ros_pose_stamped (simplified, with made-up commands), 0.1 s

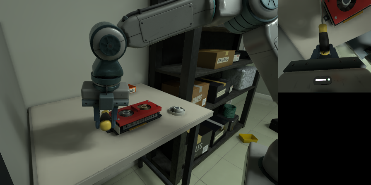R 522 339 107, 19 -4 -98, -62 -78 -9, 31. Base. Camera 229 559 332, 58 -74 -35, -78 -62 0
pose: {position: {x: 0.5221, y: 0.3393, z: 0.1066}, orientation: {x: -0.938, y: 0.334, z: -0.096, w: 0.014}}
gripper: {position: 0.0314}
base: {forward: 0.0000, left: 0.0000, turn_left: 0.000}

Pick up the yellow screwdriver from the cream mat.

pose: {position: {x: 0.5146, y: 0.3509, z: 0.1077}, orientation: {x: -0.969, y: 0.227, z: -0.093, w: 0.025}}
gripper: {position: 0.0213}
base: {forward: -0.0001, left: 0.0000, turn_left: 0.000}
